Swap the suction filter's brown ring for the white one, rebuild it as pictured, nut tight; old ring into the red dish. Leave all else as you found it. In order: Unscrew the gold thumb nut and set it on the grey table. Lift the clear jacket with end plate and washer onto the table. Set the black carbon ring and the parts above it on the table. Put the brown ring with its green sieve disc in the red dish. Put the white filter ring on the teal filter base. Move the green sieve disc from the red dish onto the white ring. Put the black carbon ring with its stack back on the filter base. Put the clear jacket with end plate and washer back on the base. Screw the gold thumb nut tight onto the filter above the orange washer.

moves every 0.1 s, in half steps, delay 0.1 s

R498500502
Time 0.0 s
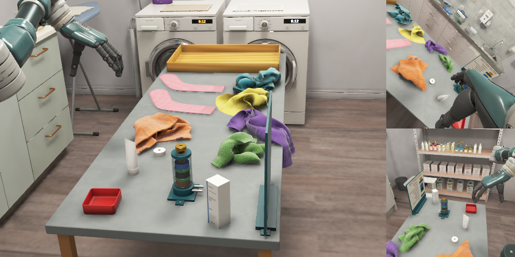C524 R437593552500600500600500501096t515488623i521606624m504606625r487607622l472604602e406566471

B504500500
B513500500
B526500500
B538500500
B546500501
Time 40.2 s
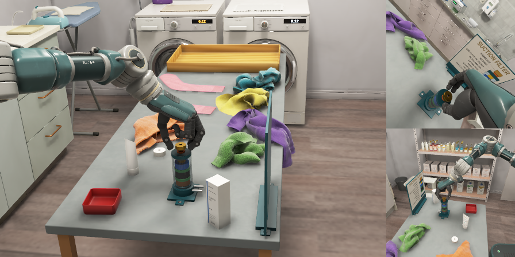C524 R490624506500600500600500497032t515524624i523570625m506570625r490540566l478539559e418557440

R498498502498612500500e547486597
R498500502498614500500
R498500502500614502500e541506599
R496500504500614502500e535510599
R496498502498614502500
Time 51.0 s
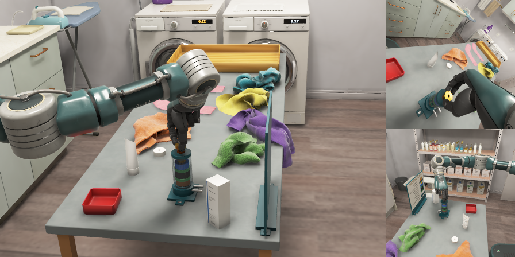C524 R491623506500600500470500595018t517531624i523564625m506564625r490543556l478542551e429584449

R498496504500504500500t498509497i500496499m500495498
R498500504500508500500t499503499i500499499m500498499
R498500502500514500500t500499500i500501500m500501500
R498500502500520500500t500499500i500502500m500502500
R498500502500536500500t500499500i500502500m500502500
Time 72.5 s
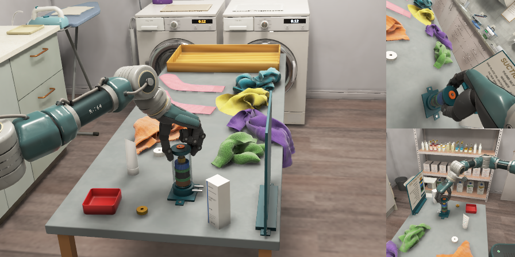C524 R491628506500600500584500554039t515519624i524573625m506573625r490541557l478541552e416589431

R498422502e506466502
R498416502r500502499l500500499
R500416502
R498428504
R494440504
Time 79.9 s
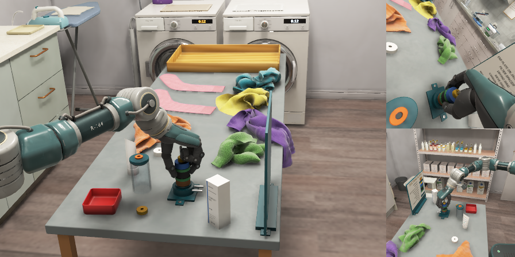C524 R490641507500600500585500553025t515526624i524565625m506567625r490541558l479540552e415593430

R498466502r499501499
R498454502i499495499l500501499
R500440502
R498430502
R498430502
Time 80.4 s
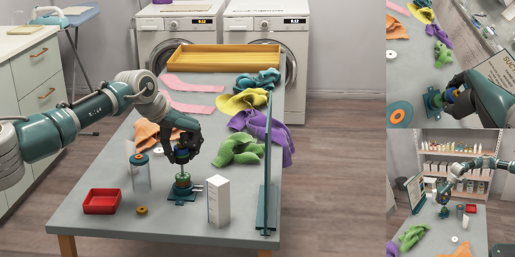C524 R491630507500600500585500553026t515525624i524566625m507567625r490542556l478542551e416589430

R498438502
R498452508e506476504
R496468514
R493490526
R489508536
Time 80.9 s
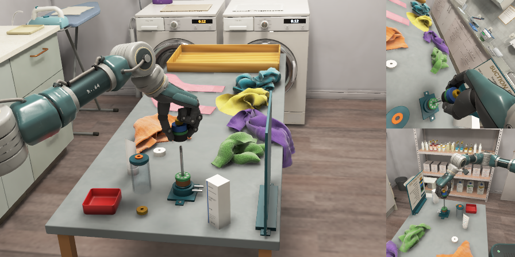C524 R490618508500600500585500553026t515525624i524566625m507567625r490542556l478542551e417583432

R485524548
R482532556
R482540566
R480546569
R480554565e521518531
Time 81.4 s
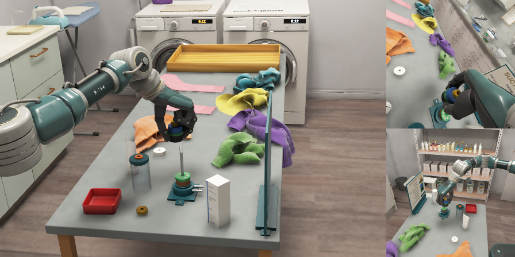C524 R487625522500600500584500553026t515525624i524566625m507567625r490542556l478542551e422586437

R484562554
R489570534
R493576520
R496572508
R498562504
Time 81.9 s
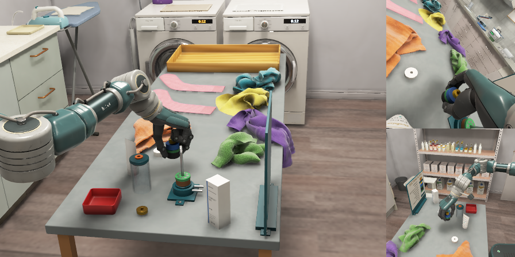C524 R484643532500600500584500554026t515525624i524566625m507567625r490542556l478542551e425593444

R498550500
R498538500
R498524502
R498512502
R498506502
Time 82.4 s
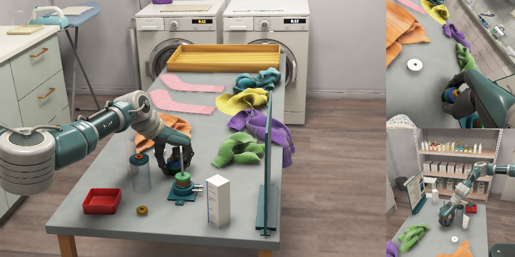C524 R484654532500600500585500553026t515525624i524566625m507567625r490542556l478542551e425599444

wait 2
Rt501506499i500497499m500497499
R498498502t500501500i500500501m500500501
Rt500499500i500501500m500501500
R498496502t500499500i500502500m500502500
Rt500498499i500502499m500502499
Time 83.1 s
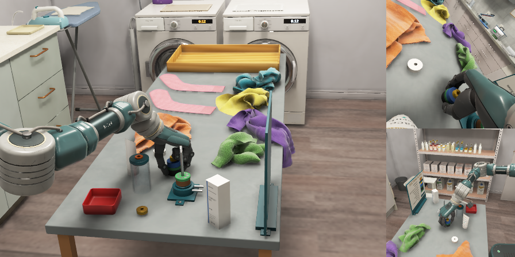C524 R484654532500600500585500553029t515524624i524567626m507568625r490542556l478542551e425600444

Rt500497500i500503500m500503500
R498496500t500494500i500507500m500506500r500500503l500499503
Rt500496500r500499504
Rr501497504l501498506
Rt500499500r500499505l500499503
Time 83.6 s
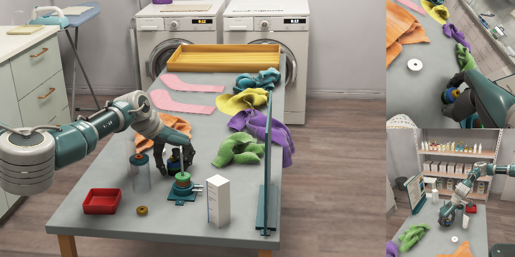C524 R484653532500600500585500553041t515519624i524574625m507575625r490541559l478541554e425599444

R500498502t500498500i500503500m500502500r500500504l500500503
R500486502t500494500i500507500m500506500r500501503l500500502e502488500
R498470502i500506500r500500502e502480498
R498446502r500500502e502472496
R498430500l501500501e500468492
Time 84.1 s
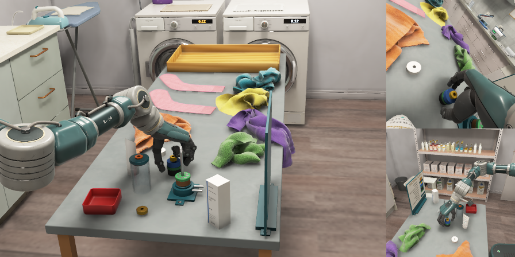C524 R484649532500600500585500553053t515513624i524581625m507581625r490540565l478540558e425597444

R502422490504500502500e496464486
R507426474508500504500
R515434448516500510500l500499501
R520442427524500517500
R522446415527500519500
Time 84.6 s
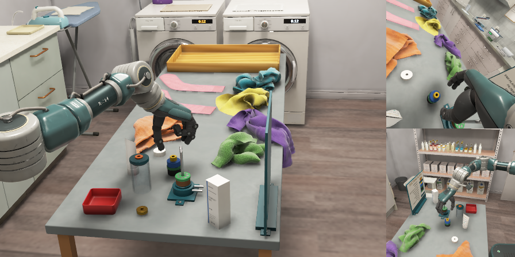C524 R486631524495600508584500554054t515512624i524581625m507581625r490540566l479539559e423590439

R522448419528498517500
R518456434524498515500
R513468450518500511500
R507480468510500506500
R504488484504500504500
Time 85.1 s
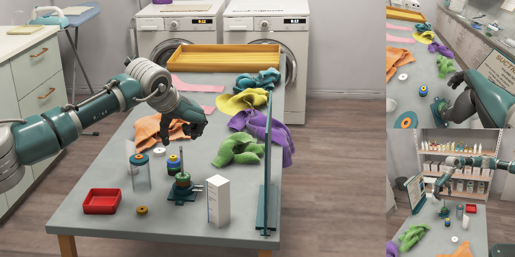C524 R491620507483594528584500554054t515512624i524581625m507581625r490540566l478539560e415590430

R500494496
hold
hold
Rt500499501i499501501
Rt500494501i498507501m499490497
Rt500486501i495516501m498471479
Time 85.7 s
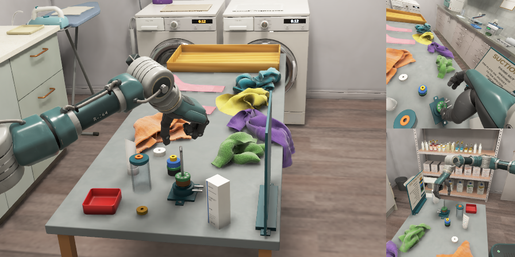C524 R491619506481594529584500554055t515512624i524582626m507581625r490540566l478539560e415590429

Rt500480499i493520498m499465460
Rt501482498i494515497m501477457
Rm501492476
Rm501498492
Rt500499500m500500496
